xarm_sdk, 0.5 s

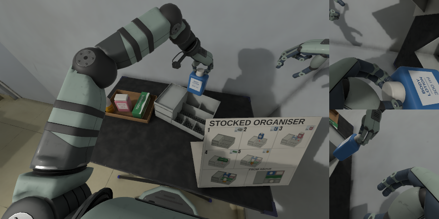R 556 -292 1090, 24 7 -97, 61 77 21, 40, tips 12 13 105, 20 66 106, 6 65 105, -8 34 55. L 619 -32 1003, 38 -2 -92, -2 100 -3, 26, tips 13 -19 105, 20 -57 106, 6 -57 105, -8 -36 47. Base. Head 13 51. Camera 129 15 1322, 61 14 -78, 22 -97 0
right.set_servo_cartesian([555.9, -291.6, 1090.3, 167.6, 8.2, 139.9])
right.set_gripper_position(423)
right.move_thumb(12.0, 12.9, 104.7)
right.move_index(20.1, 65.7, 105.7)
right.move_middle(5.6, 65.5, 105.3)
right.move_ring(-8.3, 33.7, 55.1)
left.set_servo_cartesian([618.6, -31.8, 1003.0, -178.3, 22.4, -178.0])
left.set_gripper_position(275)
left.move_thumb(12.9, -18.6, 104.6)
left.move_index(20.3, -57.3, 105.6)
left.move_middle(5.8, -57.2, 105.4)
left.move_ring(-8.4, -35.7, 47.3)
base.move(0.0, 0.0, 0.0)
head.move(12.9, 51.3)

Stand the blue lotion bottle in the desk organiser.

right.set_servo_cartesian([555.6, -291.6, 1090.5, 167.6, 8.2, 139.9])
right.set_gripper_position(428)
right.move_thumb(12.1, 12.4, 104.6)
right.move_index(20.0, 66.4, 105.6)
right.move_middle(5.5, 65.4, 105.2)
right.move_ring(-8.3, 33.7, 55.2)
left.set_servo_cartesian([608.2, -33.0, 972.6, -178.7, 21.3, -177.1])
left.set_gripper_position(121)
left.move_thumb(15.8, -49.4, 93.5)
left.move_index(17.8, -40.8, 100.4)
left.move_middle(4.8, -41.8, 99.0)
left.move_ring(-8.4, -35.3, 47.2)
base.move(0.0, -0.1, 0.0)
